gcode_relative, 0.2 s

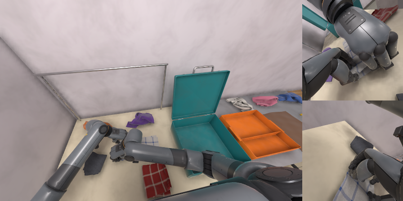R 338 135 16, 0 1 -100, -1 100 1, 0, tips 17 43 121, 24 57 124, 6 57 124, -13 53 121. L 435 127 18, 1 3 -100, -1 100 3, 23, tips 17 -27 123, 25 -68 125, 6 -67 124, -14 -64 121. Base. Head -10 45. Camera 130 -14 682, 70 -12 -71, -17 -98 0

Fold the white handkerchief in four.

T2 G91 G1 X-0.1 Y-0.2 Z-1.0 A-3.1 B-0.1 C0.0 S21.6
T2 M100 (thumb) 0.0 0.9 0.0
T2 M100 (middle) 0.0 1.1 0.2
